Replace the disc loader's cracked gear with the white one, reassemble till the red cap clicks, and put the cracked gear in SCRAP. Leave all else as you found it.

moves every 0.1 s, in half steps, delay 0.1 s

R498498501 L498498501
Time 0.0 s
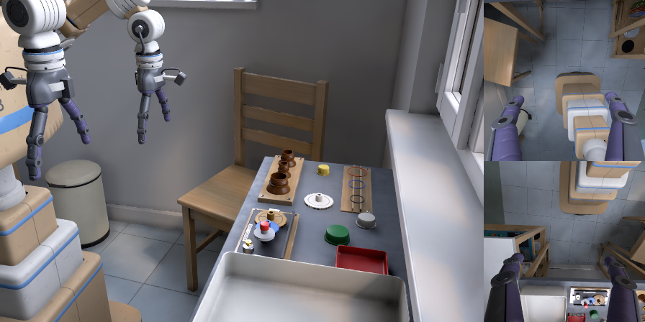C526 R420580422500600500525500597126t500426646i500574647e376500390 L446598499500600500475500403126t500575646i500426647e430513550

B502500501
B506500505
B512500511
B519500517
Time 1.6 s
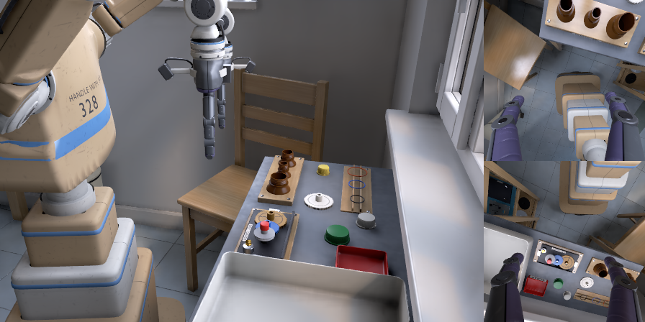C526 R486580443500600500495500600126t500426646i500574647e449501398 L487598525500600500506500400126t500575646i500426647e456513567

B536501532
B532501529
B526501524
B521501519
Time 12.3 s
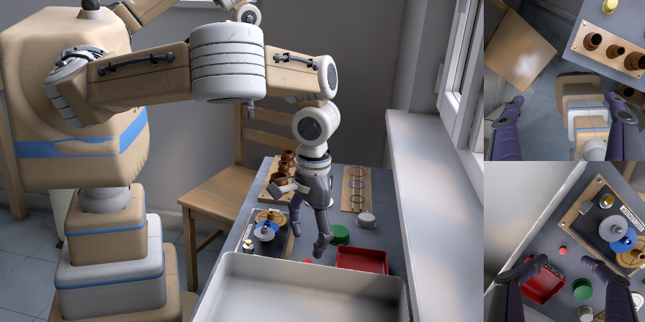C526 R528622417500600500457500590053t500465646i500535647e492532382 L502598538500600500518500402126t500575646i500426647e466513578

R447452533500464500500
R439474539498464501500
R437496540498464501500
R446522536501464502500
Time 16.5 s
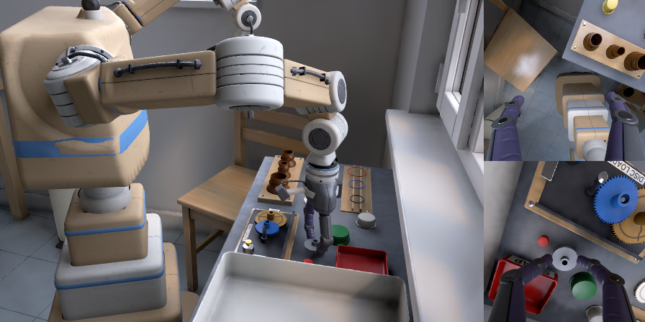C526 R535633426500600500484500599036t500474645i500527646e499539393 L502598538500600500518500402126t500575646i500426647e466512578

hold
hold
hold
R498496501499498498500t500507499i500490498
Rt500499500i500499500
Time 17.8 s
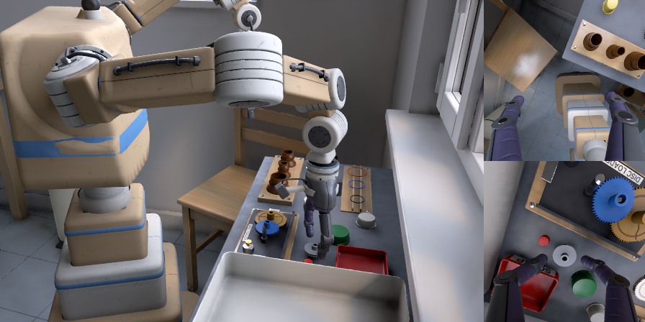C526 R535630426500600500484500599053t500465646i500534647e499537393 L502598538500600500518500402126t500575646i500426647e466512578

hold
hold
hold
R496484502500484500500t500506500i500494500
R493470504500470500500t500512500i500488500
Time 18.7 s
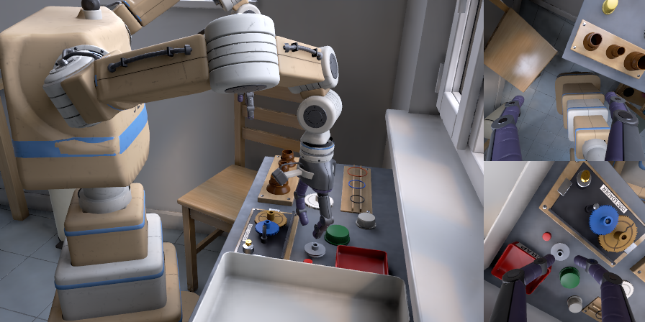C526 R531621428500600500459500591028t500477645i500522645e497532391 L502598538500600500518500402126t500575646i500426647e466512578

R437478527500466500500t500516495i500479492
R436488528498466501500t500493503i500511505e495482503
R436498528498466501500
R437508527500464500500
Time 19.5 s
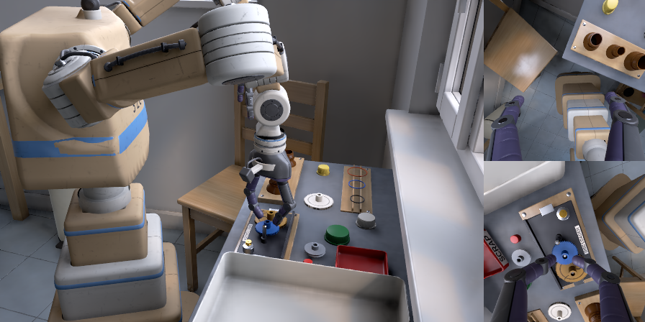C526 R511623436500600500421500561025t500479646i500520646e495529391 L502598538500600500518500402126t500575646i500426647e466513578

hold
R498500501
hold
hold
Rt500504500i500495500
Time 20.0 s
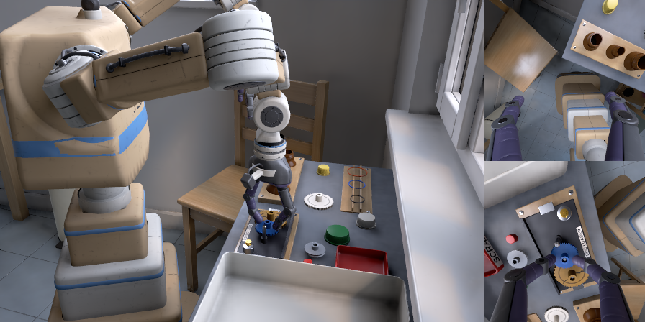C526 R511625436500600500420500560025t500479646i500520646e496530391 L501598538500600500518500402126t500575646i500426647e466513578

hold
Rt500504500i500495500
Rt500504500i500495500
Rt500504500i500495500
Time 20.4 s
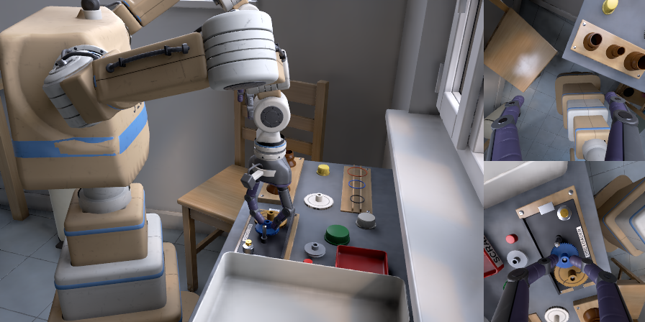C526 R511625436500600500420500560015t500483646i500515646e496530391 L502598538500600500518500402126t500575646i500426647e466513578

Rt500504500i500495500
Rt500504500i500500499
Rt500502499i500496498
Rt500506497i500488495
Rt500510495i500481492
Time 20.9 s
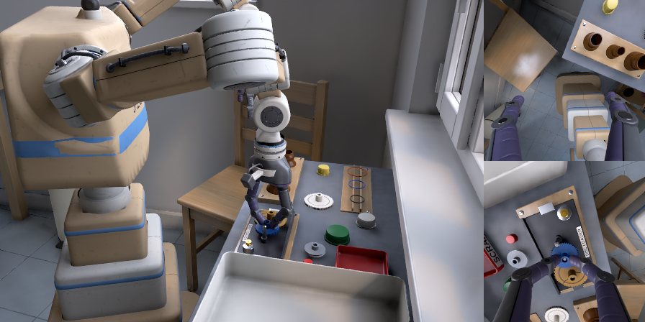C526 R511625436500600500420500560010t500487646i500514647e496530391 L502598538500600500518500402126t500575646i500426647e466513578

R496496502t500511495i500480491
R498484501
R498468501t500511495i500482492
R497448499
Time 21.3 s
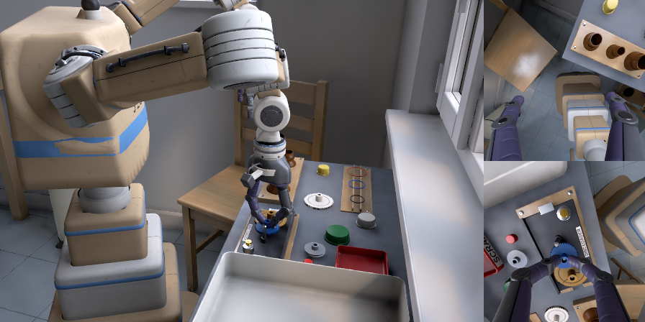C526 R511624437500600500420500560007t500487645i500511646e496530391 L502598538500600500518500402126t500575646i500426647e466513578

R502434504
R524436517500492500500e494464523
R550450533498482501500e507468550
R572474547498478501500e520484572
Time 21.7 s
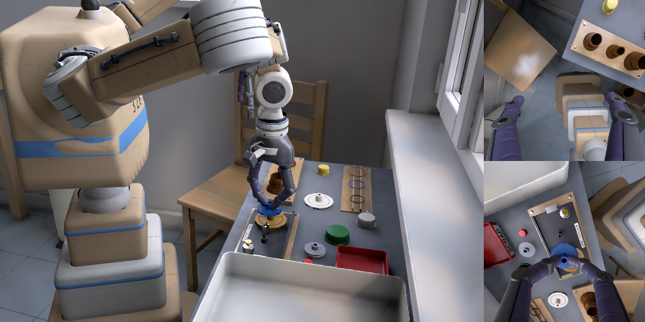C526 R513613438500600500419500558007t500487645i500511646e493523391 L501598538500600500518500402126t500575646i500426647e466513578

R582494553500478500500
R582516553501478497500
R576534549501478497500
R563556540499478498500
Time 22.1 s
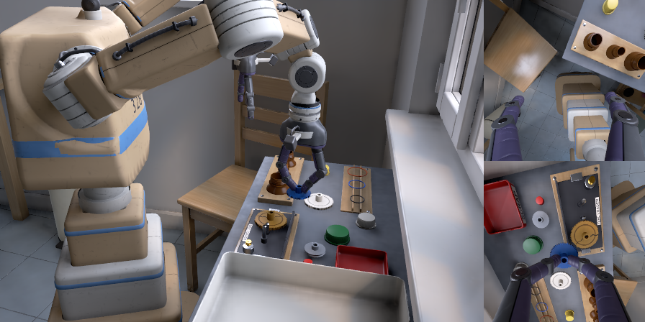C526 R530611448499600500411499545007t500487645i500511646e498523407 L502598538500600500518500402126t500575646i500426647e466513578

R552572532499478498500
R532574520501478497500
R515564508501480497500
R503546501501486497500
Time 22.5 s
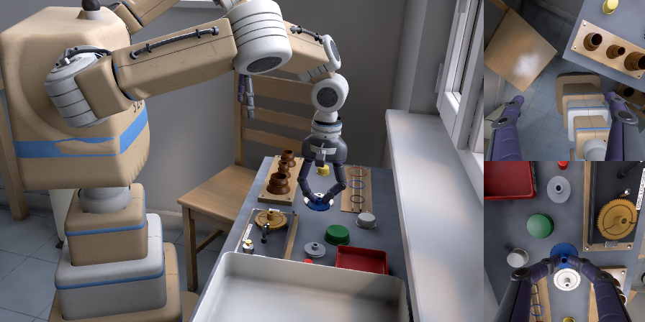C526 R541624454499600500405499530007t500487645i500511646e503532420 L502598538500600500518500402126t500575646i500426647e466513578

R497528499
hold
hold
R497498499
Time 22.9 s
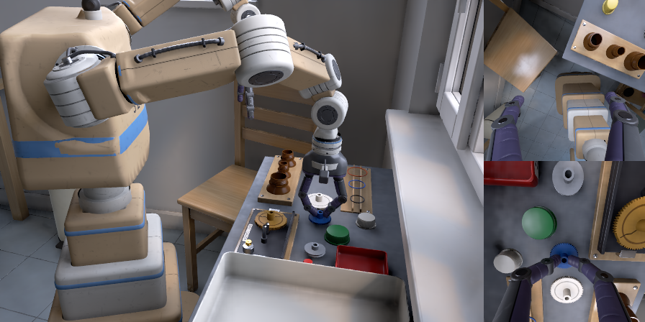C526 R542631455500600500403500524007t500487645i500511646e504537421 L501598538500600500518500402126t500575646i500426647e466513578

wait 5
R496498500
hold
hold
hold
R497496499500502500500t500506498i500491497
Rt500499500i500499500
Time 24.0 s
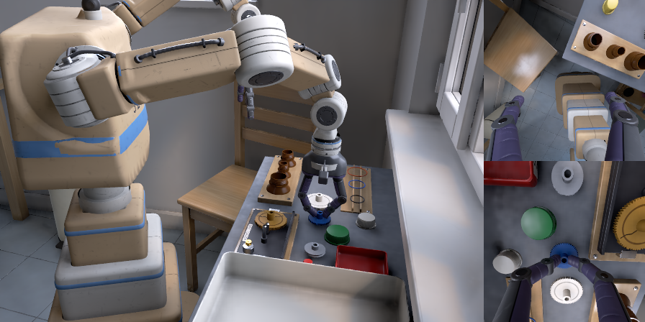C526 R541632455500600500403500525007t500487645i500511646e504537421 L501598538500600500518500402126t500575646i500426647e466513578

R497498499499504498500t500498500i500502500
R497498499t500496500i500504500
R497496499500502500500t500493500i500509500
R497492499t500493500
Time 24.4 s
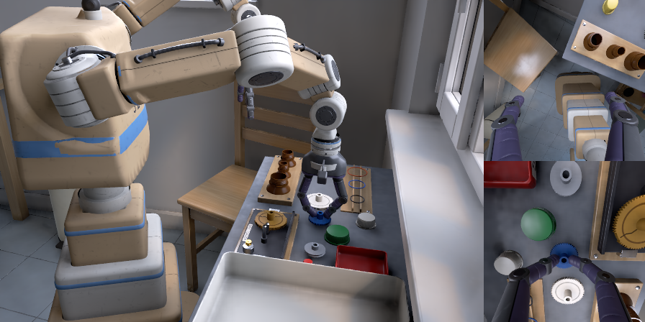C526 R542632454500600500404500527014t500484646i500515646e504537421 L501598538500600500518500402126t500575646i500426647e466513578

R496476500500506500500t500496500
R493460499500512500500
R475442495500518500500
R454434487500520500500
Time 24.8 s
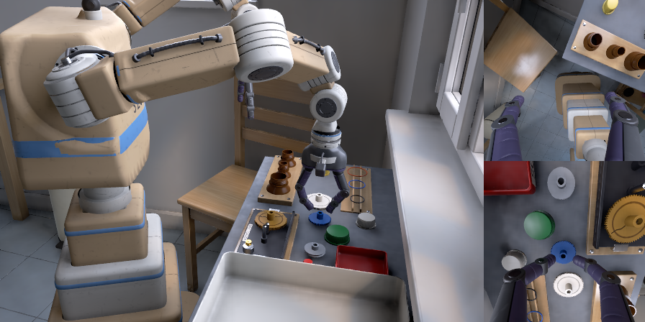C526 R541626454500600500405500533027t500478646i500521647e504534420 L502598538500600500518500402126t500575646i500426647e466513578

R428444478500522500500
R411464473501522502500
R400486469499522503500
R401504471499522503500
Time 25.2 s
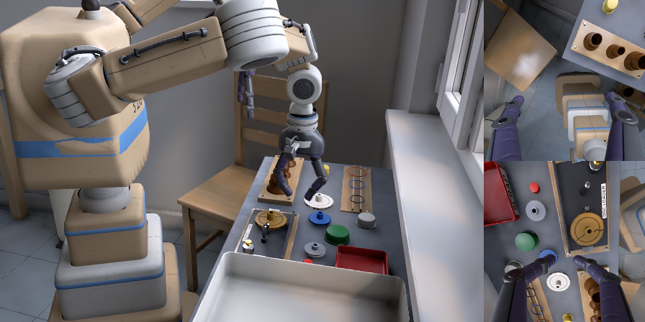C526 R526617450501600500412501547027t500478646i500522647e500527408 L501598538500600500518500402126t500575646i500426647e466513578

R432528480499522503500
R462546490499520503500
R485544496499512503500
R493530499
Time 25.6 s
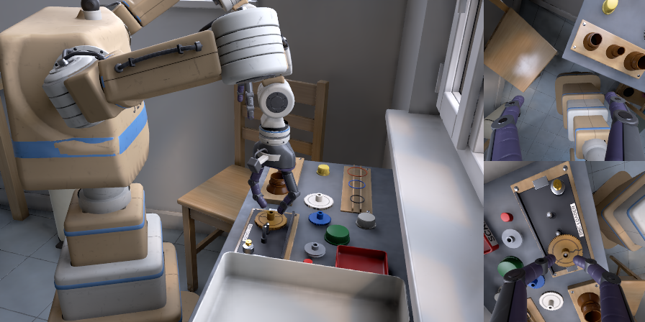C526 R514623446500600500419500559027t500478646i500522647e499531400 L502598538500600500518500402126t500575646i500426647e466513578

R496514500500502500500
hold
hold
hold
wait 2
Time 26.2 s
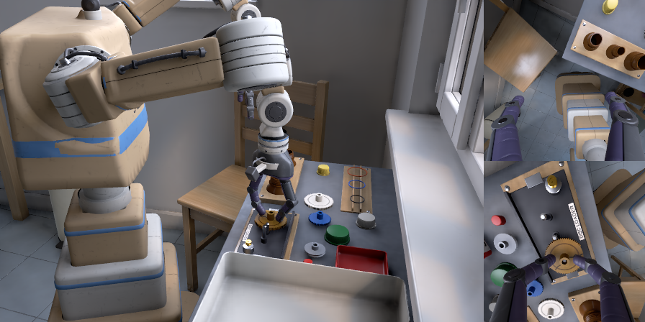C526 R514627446500600500420500560027t500478646i500522647e500534400 L502598538500600500518500402126t500575646i500426647e466513578

R499496503
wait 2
R498498501
hold
Rt500504500i500495500
hold
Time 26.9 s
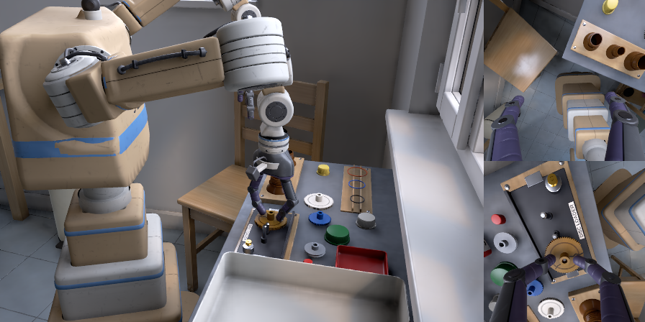C526 R514626446500600500420500560026t500478646i500522647e500534400 L501598538500600500518500402126t500575646i500426647e466513578

Rt500504500i500495500
Rt500504501i500495500
Rt500504501i500495500
Rt500505500i500495500
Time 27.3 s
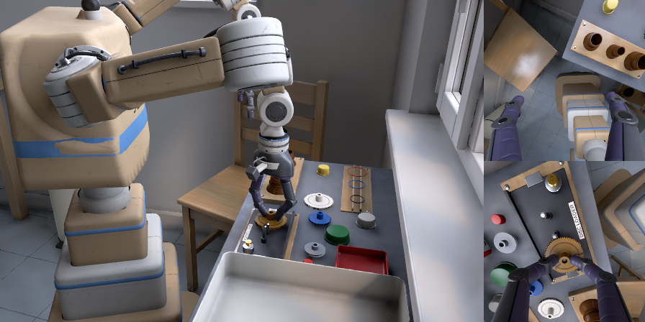C526 R514626446500600500420500560015t500484646i500515647e500534400 L501598538500600500518500402126t500575646i500426647e466513578

Rt500506500i500498500
Rt500505498i500493497
Rt500509495i500485493
Rt500512493i500479490
R498494501
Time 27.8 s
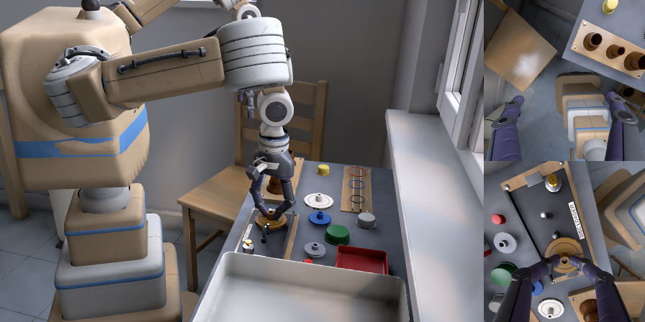C526 R514626446500600500420500560010t500487646i500513646e500534400 L502598538500600500518500402126t500575646i500426647e466513578

R498484501t500512495
R497468499
R497448499
R501434497e483454497
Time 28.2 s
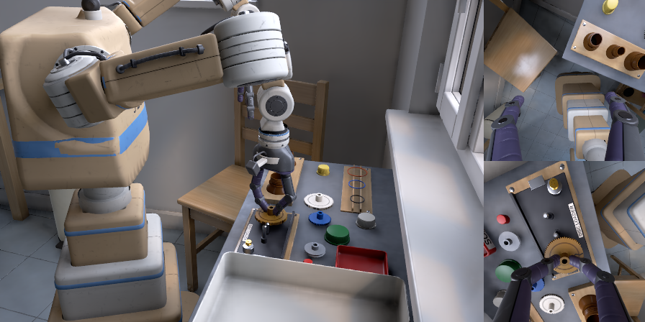C526 R514622446500600500420500560009t500487645i500513646e500532400 L502598538500600500518500402126t500575646i500426647e466513578

R521442479e479454490
R546460457e482470482
R564484439e489494479
R573500432
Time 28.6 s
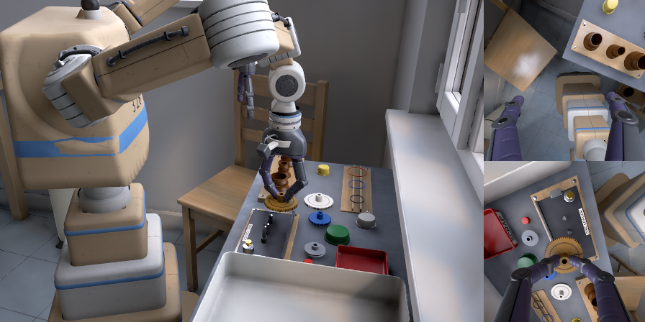C526 R520613440500600500420500560009t500487646i500513646e496524397 L501598538500600500518500402126t500575646i500426647e466513578

R574510429
R574514429
R572520433
R572526433
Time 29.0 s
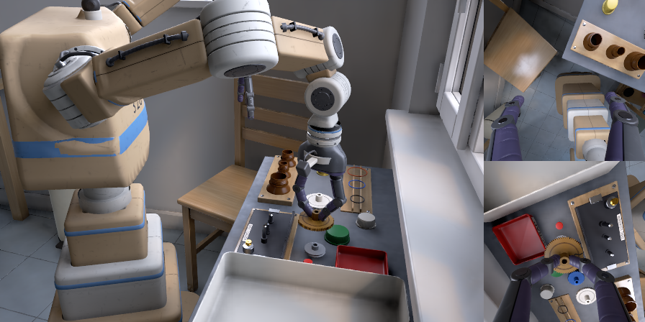C526 R536615426499600500420499560009t500487646i500513646e496526394 L502598538500600500518500402126t500575646i500426647e466513578

R565530438
R556532447
R543530461
R530524474e517540516
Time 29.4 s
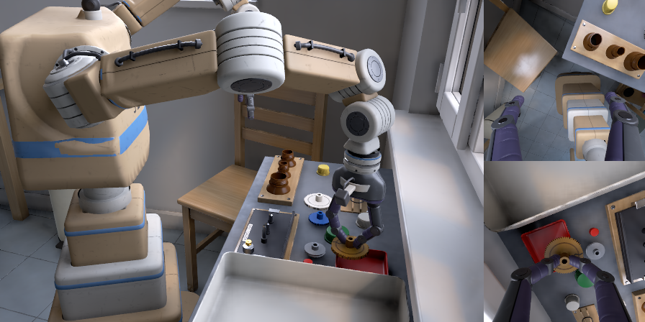C526 R549622413499600500420499560009t500487646i500513646e499532397 L502598538500600500518500402126t500575646i500426647e466513578

R512512487
R500504496499500498500
hold
hold
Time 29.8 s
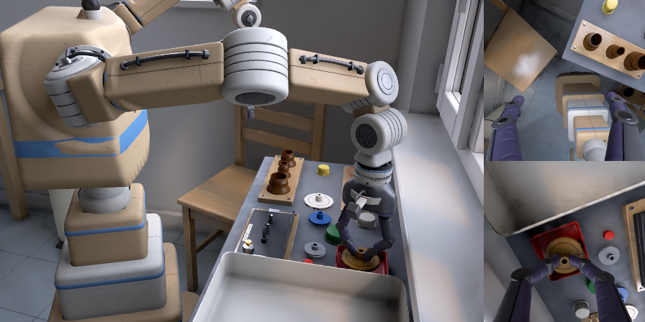C526 R552625411500600500420500560009t500487646i500513646e501537399 L502598538500600500518500402126t500575646i500426647e466512578

hold
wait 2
R495496503
hold
hold
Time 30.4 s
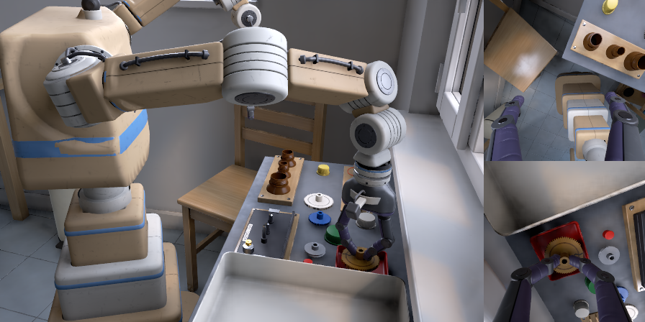C526 R552625411500600500420500560009t500487646i500513646e501537398 L502598538500600500518500402126t500575646i500426647e466512578

hold
R497514504
R499530503
R499532503
R496522502
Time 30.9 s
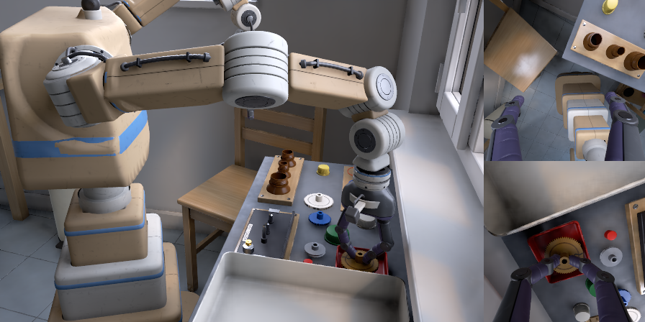C526 R552628411500600500420500560009t500487646i500513646e501539399 L501598538500600500518500402126t500575646i500426647e466512578

R495510503
hold
hold
Rt500509497i500485494
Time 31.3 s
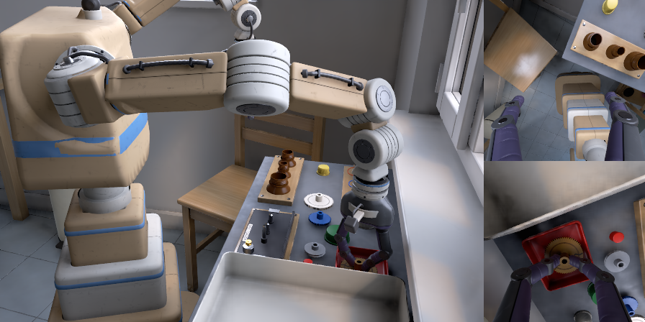C526 R552632411500600500420500560009t500487646i500513646e502541399 L501598538500600500518500402126t500575646i500426647e466512578

R497496499500502500500t500503499i500495498
R497496499500504500500t500499500i500501500
R496496502500504500500t500497500i500503500
Rt500495500i500505500
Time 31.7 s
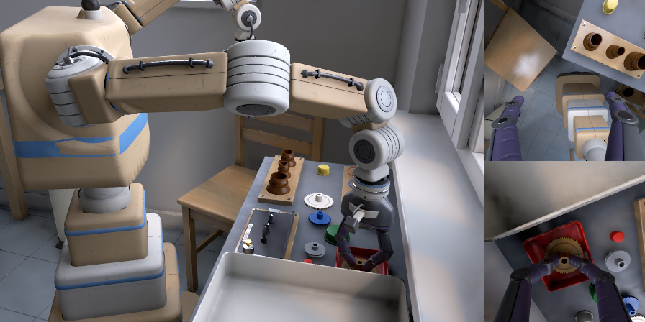C526 R553632411500600500421500561012t500485646i500514647e502542399 L502598538500600500518500402126t500575646i500426647e466512578

R496492502t500493500i500508500
R496476500500498500500t500495500i500506500
R496456502i500503500
R495432503500506500500
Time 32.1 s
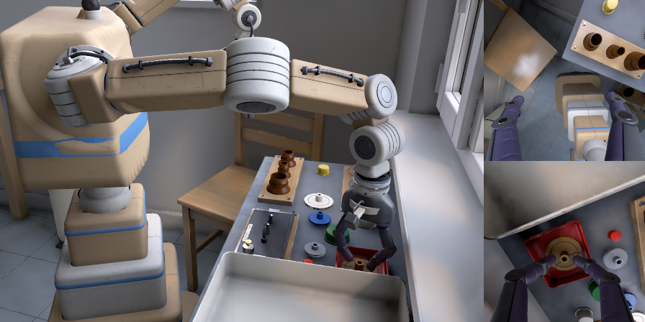C526 R553629411500600500421500561026t500478646i500521646e502541399 L502598538500600500518500402126t500575646i500426647e466513578

R495418512500518500500
R489432546500526500500
R486456583500528500500
R483478605498528501500e510486560
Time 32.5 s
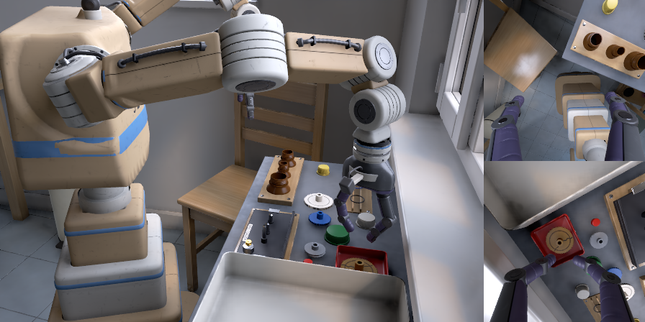C526 R552615417500600501430500571026t500478646i500521646e500533400 L501598538500600500518500402126t500575646i500426647e466512578

R484488606498526501500e510488569
R483492609500526500500e509494572
R480498608503528501500e509502576
R480504608501528502500
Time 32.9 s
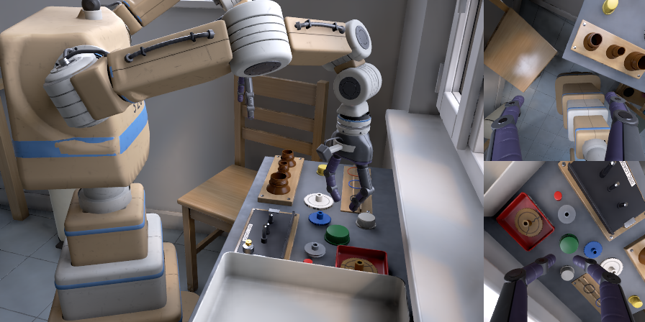C526 R549613439500600500445501583026t500478646i500521646e502530412 L502598538500600500518500402126t500575646i500426647e466513578

R484506606500526500500
R483514605502526499500e498516586
R484522602502528499500e495528589
R485530590502528499500e492540587
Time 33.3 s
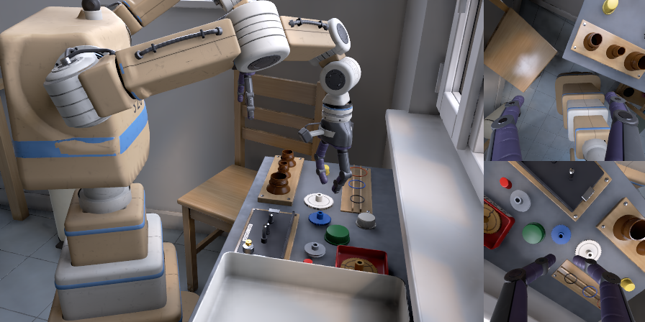C526 R546616462500600499462500593026t500478646i500521646e503532429 L502598538500600500518500402126t500575646i500426647e466513578

R486540574502526499500
R489544546500526500500
R495538521500524500500
R496524506502516499500
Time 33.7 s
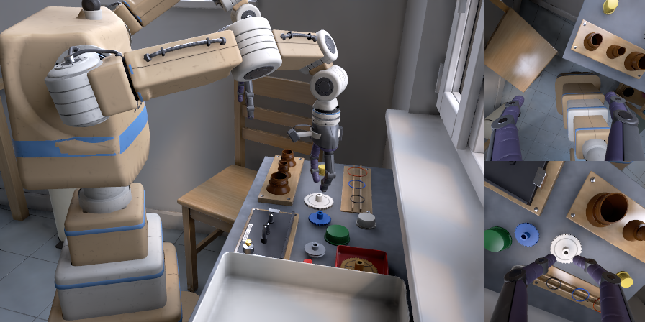C526 R544625475499600499481501598026t500478646i500521646e501540443 L501598538500600500518500402126t500575646i500426647e466513578

R497506499501506497500
hold
hold
hold
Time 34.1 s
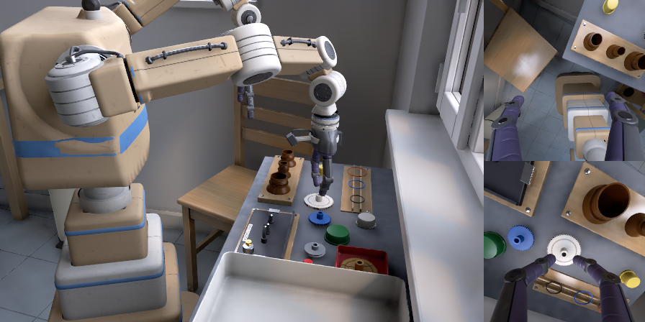C526 R545627476500600500486500599026t500478646i500521646e501543445 L501598538500600500518500402126t500575646i500426647e466512578

hold
R496498496
R495498494
hold
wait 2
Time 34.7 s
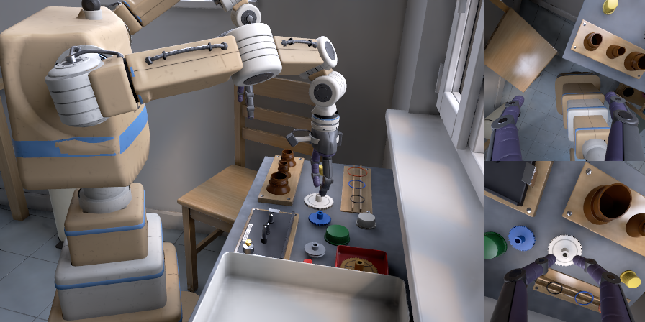C526 R545627475500600500486500599026t500478646i500521646e501543444 L501598538500600500518500402126t500575646i500426647e466513578

R495512498
R496524500
R497528499
R496522497
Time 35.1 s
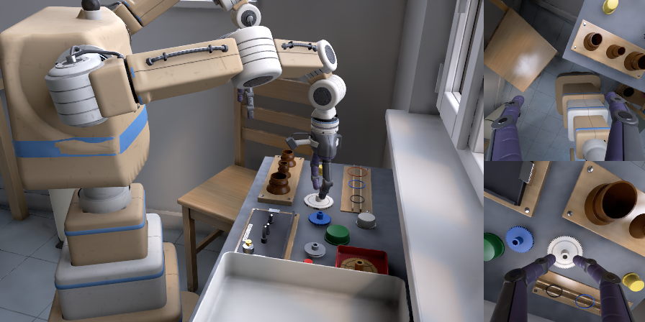C526 R545629475500600500486500599026t500478646i500521646e501545444 L501598538500600500518500402126t500575646i500426647e466513578

hold
R495502498
R495498498
hold
Rt500505500i500495500
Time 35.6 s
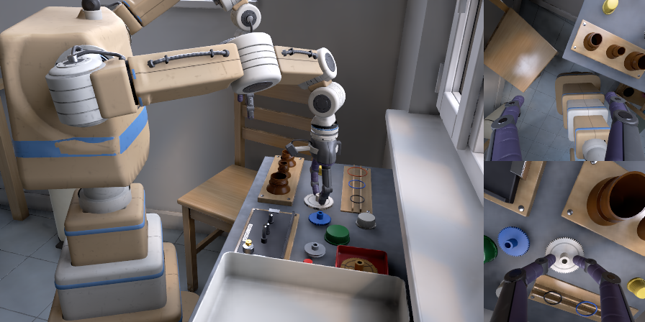C526 R545633475500600500485500599026t500478646i500521646e502547444 L501598538500600500518500402126t500575646i500426647e466513578

hold
Rt500505500i500495500
Rt500505500i500495500
Rt500505500i500495500
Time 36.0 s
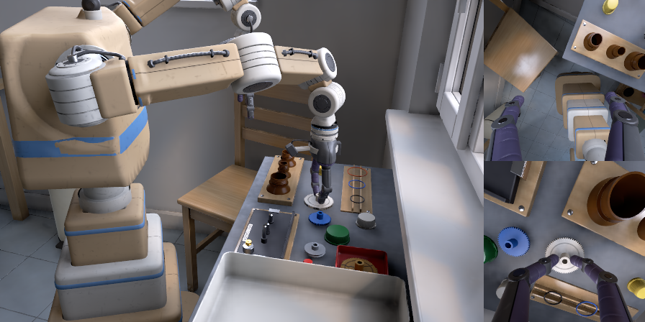C526 R545633475500600500485500599016t500484646i500516646e502547444 L501598538500600500518500402126t500575646i500426647e466513578

Rt500505500i500495500
Rt500503499i500496499
Rt500507496i500489495
Rt500511494i500482491
